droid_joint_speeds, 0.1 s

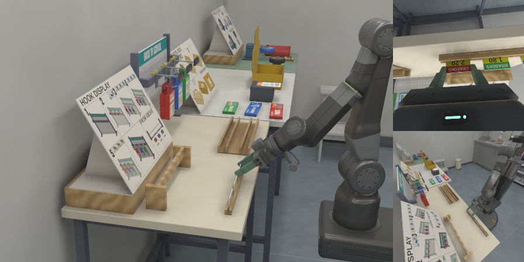R joints -18 7 134 -125 16 137, 437 111 843, 76 2 -65, -2 100 0, 59. Torso joints 251. Base. Camera 243 1537 1508, 22 -91 -35, -97 -24 1

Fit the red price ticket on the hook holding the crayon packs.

[-0.23, -0.14, -0.03, 0.94, 0.03, -0.79, 0.52, 0.001, 0.000, 0.000, 0.00]
